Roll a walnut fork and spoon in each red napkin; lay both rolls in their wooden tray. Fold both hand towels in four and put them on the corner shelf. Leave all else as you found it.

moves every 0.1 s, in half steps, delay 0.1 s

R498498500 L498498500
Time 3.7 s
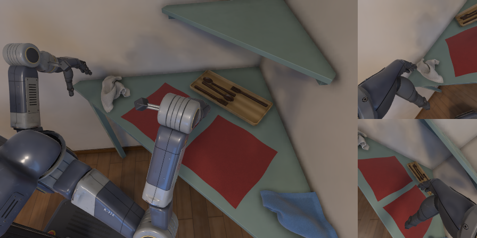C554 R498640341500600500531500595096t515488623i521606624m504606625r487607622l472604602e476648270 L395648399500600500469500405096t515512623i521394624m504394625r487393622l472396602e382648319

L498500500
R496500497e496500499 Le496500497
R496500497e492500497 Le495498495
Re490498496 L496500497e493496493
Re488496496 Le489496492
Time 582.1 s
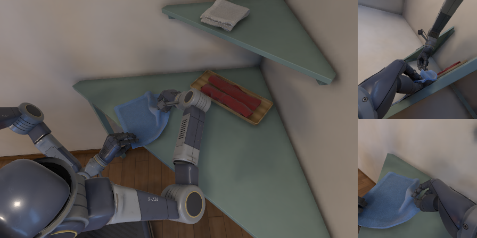C554 R472677386464593502466484593000t515550622i525563625m504540621r490543556l478542551e491650287 L442691360572535560475594475000t515462626i524450626m506449626r490460560l479461554e348659365

R499484504495500495500 L496464497488500496500l500499498
R501484504495500495500 L498462500488500496500r500499498
R501484504495500493500 L498462500489500494500r499499498l500499499
R499482504495500493500 L498464498489502494500l500499499
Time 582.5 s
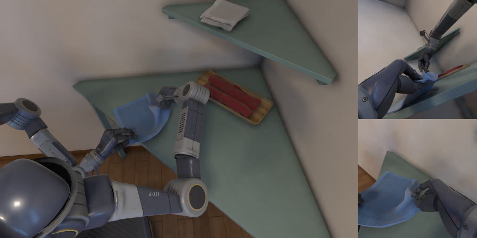C554 R473674388468595499465490593000t515549622i525563625m504540621r490543556l478542551e494647290 L442683360573539556477591466000t515462626i524450626m506449626r490459557l479460552e346656368

R499482504495500495500 L496464499488502496500r499499499
R499482504497500495500e512476512 L496464499488500496500r500499499l500499499e496486514
R499480504497500493500e512476512 L498464498489500494500
R500478502495500493500 L498466498489502494500
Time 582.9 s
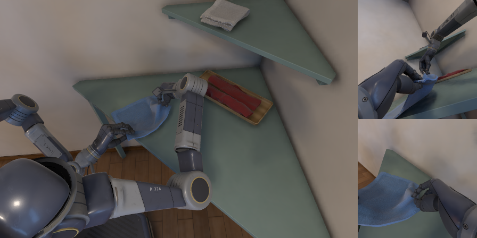C554 R473671388471596496465494593000t515549622i525562625m504540621r490543556l478542551e496643292 L442677360574541553480589459000t515462626i524450626m506449626r490458556l478459551e344654371

R498478500495500495500 L498466500490502496500
R498478500495500495500 L498464502492500497500
R498478500495500493500 L500464500493500495500
R500476502497500493500 L500466498493502495500
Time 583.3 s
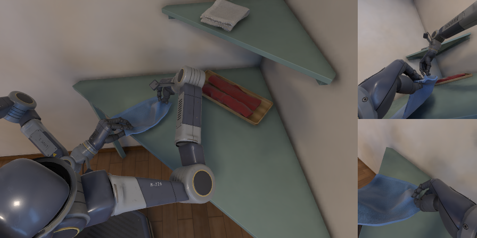C554 R474666389476597491465500594000t515549622i525562625m504540621r490543556l478542551e498638295 L442668360576543549482586452000t515462626i524450626m506449626r490457556l478458551e342652373

R500476500497500495500 L498466498493502495500
R500476500495500495500 L498466498493500495500
R498474500495500495500 L500466498493500495500
R498472500495500495500 L500466498491502494500
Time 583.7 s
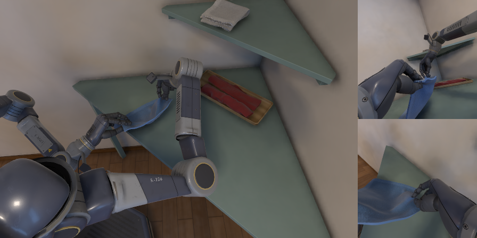C554 R474661389480597488465504593000t515549622i525562625m504540621r490543556l478542551e499634298 L443661359578543546485584447000t515462626i524450626m506449626r490457556l478458551e341651374

R498472500497500495500 L500466498491502494500
R500472498497500493500 L498466498493502495500
R500470498495500493500 L498466498493502495500
R500468498495500495500 L501466496493502495500
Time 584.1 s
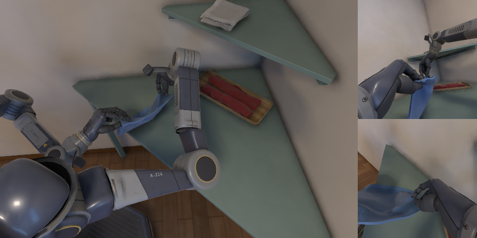C554 R475656389483598486465508593000t515549622i525562625m504540621r490543556l478542551e500630300 L443655359580543542487581443000t515462626i524450626m506449626r490457556l478458551e340650374

R498468498495500495500e506470513 L501466496493500495500
R498468498495500495500e506468513 L501468496493500495500
R500468498497498495500 L501466496493502495500
R500466498497498495500 L503468496493502495500e505496505
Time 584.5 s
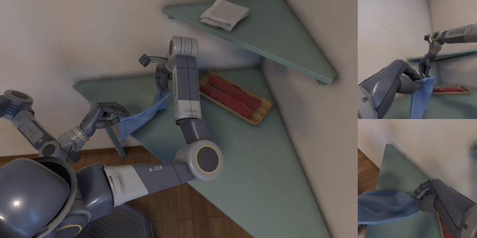C554 R475649389487597482466513593000t515549622i525562625m504540621r490543556l478542551e502623303 L443647359582542539490578438000t515462626i524450626m506449626r490457556l478458551e340651374

R500464498495500495500 L500468498493502495500
R500464498495500495500 L500468498493502495500
R500464498497500493500 L501466496493500495500
R501462496495500493500 L501466494493500495500
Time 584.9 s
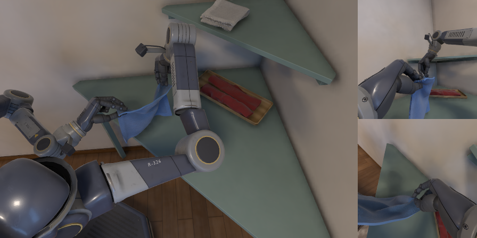C554 R476642389491597478465517592000t515549622i525562625m504540621r490543556l478542551e502618306 L444641358584541535491575434000t515462626i524450626m506449626r490457556l478458551e341650374

R501468496 L501474496493502495500
R498484498498500498500 L500486498
hold
L498500498
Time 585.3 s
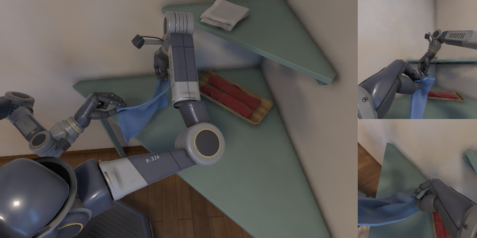C554 R476636388494597476466521592000t515549622i525562625m504540621r490543556l478542551e502613308 L445635358585540533493571430000t515462626i524450626m506449626r490457556l478458551e342651373

hold
hold
hold
hold
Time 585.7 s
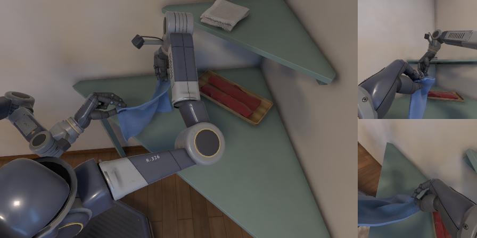C554 R476636388494597476466521592000t515549622i525562625m504540621r490543556l478542551e502613308 L445635358586540533493572430000t515462626i524450626m506449626r490457556l478458551e342651373

hold
hold
hold
hold
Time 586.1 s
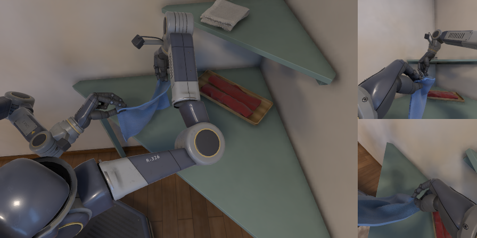C554 R476636388494597476466521592000t515549622i525562625m504540621r490543556l478542551e502613308 L445635358585540533493572430000t515462626i524450626m506449626r490457556l478458551e342651373

hold
hold
hold
hold
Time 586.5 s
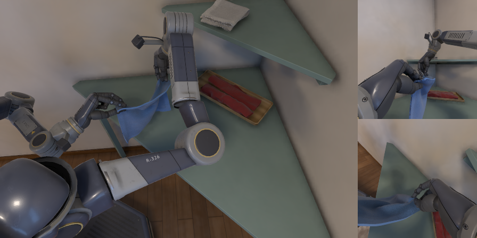C554 R476636388494597476466521592000t515549622i525562625m504540621r490543556l478542551e502613308 L445635358586540533493572430000t515462626i524450626m506449626r490457556l478458551e342651373

hold
hold
hold
hold
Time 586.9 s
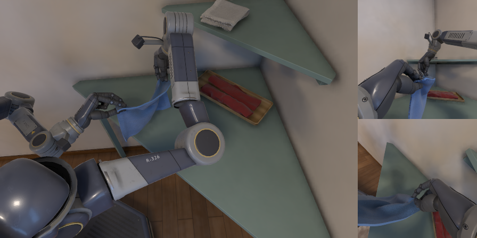C554 R476636388494597476466521592000t515549622i525562625m504540621r490543556l478542551e502613308 L445635358586540533493572430000t515462626i524450626m506449626r490457556l478458551e342651373

hold
hold
hold
hold
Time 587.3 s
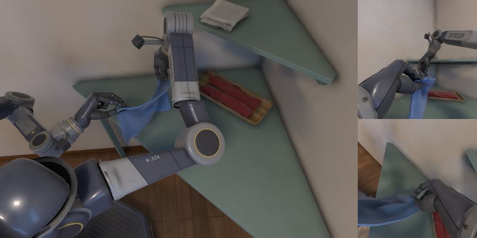C554 R476636388494597476466521592000t515549622i525562625m504540621r490543556l478542551e502613308 L445635358586540533493572430000t515462626i524450626m506449626r490457556l478458551e342651373

hold
hold
hold
hold
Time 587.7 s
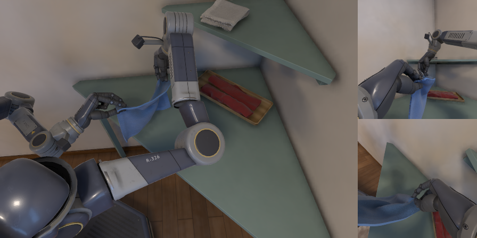C554 R476636388494597476466521592000t515549622i525562625m504540621r490543556l478542551e502613308 L445635358586540533493572430000t515462626i524450626m506449626r490457556l478458551e342651373

hold
hold
hold
hold
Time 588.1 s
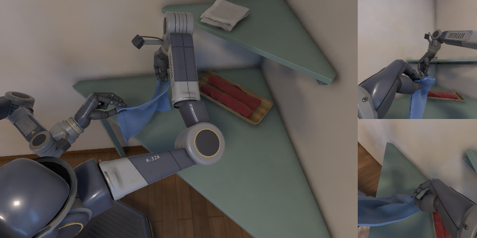C554 R476636388494597476466521592000t515549622i525562625m504540621r490543556l478542551e502613308 L445635358586540533493572430000t515462626i524450626m506449626r490457556l478458551e342651373

hold
hold
hold
hold
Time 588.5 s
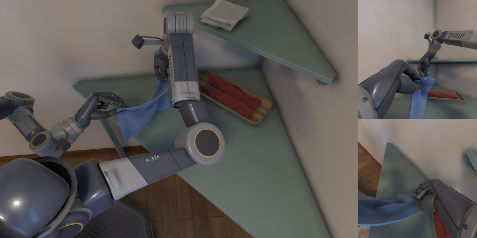C554 R476636388494597476466521592000t515549622i525562625m504540621r490543556l478542551e502613308 L445635358586540533493572430000t515462626i524450626m506449626r490457556l478458551e342651373

hold
hold
hold
hold
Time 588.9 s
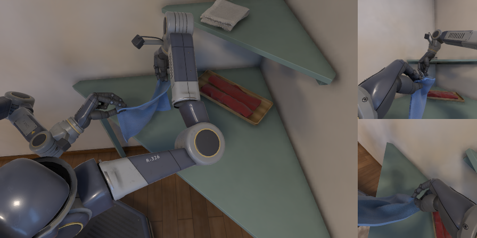C554 R476636388494597476466521592000t515549622i525562625m504540621r490543556l478542551e502613308 L445635358586540533493572430000t515462626i524450626m506449626r490457556l478458551e342651373

hold
hold
hold
hold
